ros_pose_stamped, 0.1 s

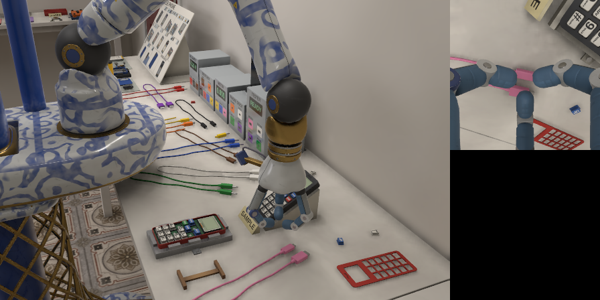R 343 -364 52, -1 0 -100, 100 1 -1, 18, tips 0 -17 133, 15 8 133, -15 9 133. Base. Camera -22 -981 567, 34 83 -45, 93 -38 0
pose: {position: {x: 0.3428, y: -0.3637, z: 0.0518}, orientation: {x: -0.705, y: -0.709, z: 0.005, w: 0.006}}
gripper: {position: 0.0183}
thumb: {thumb_x: 0.0000, thumb_y: -0.0172, thumb_z: 0.1327}
index: {index_x: 0.0150, index_y: 0.0083, index_z: 0.1330}
middle: {middle_x: -0.0148, middle_y: 0.0086, middle_z: 0.1329}
base: {forward: 0.0000, left: 0.0000, turn_left: 0.000}

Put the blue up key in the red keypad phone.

pose: {position: {x: 0.3976, y: -0.3948, z: 0.0489}, orientation: {x: -0.705, y: -0.709, z: 0.004, w: 0.000}}
gripper: {position: 0.0180}
thumb: {thumb_x: 0.0000, thumb_y: -0.0173, thumb_z: 0.1327}
index: {index_x: 0.0151, index_y: 0.0080, index_z: 0.1329}
middle: {middle_x: -0.0144, middle_y: 0.0083, middle_z: 0.1328}
base: {forward: -0.0001, left: 0.0000, turn_left: 0.000}
